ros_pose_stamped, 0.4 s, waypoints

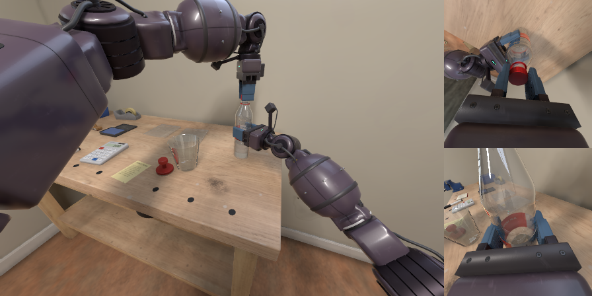R 836 132 112, 48 88 -1, 88 -48 0, 55. L 836 127 236, -2 -2 -100, 91 42 -3, 31. Camera 316 30 339, 82 29 -50, 33 -94 0
right_pose: {position: {x: 0.8362, y: 0.1325, z: 0.1123}, orientation: {x: -0.611, y: -0.361, z: -0.606, w: 0.358}}
right_gripper: {position: 0.0552}
left_pose: {position: {x: 0.8358, y: 0.1267, z: 0.2360}, orientation: {x: -0.538, y: -0.843, z: 0.016, w: 0.003}}
left_gripper: {position: 0.0310}

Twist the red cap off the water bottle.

right_pose: {position: {x: 0.8366, y: 0.1323, z: 0.1125}, orientation: {x: -0.612, y: -0.360, z: -0.606, w: 0.359}}
right_gripper: {position: 0.0502}
left_pose: {position: {x: 0.8360, y: 0.1269, z: 0.2394}, orientation: {x: -0.539, y: -0.842, z: 0.016, w: 0.003}}
left_gripper: {position: 0.0000}
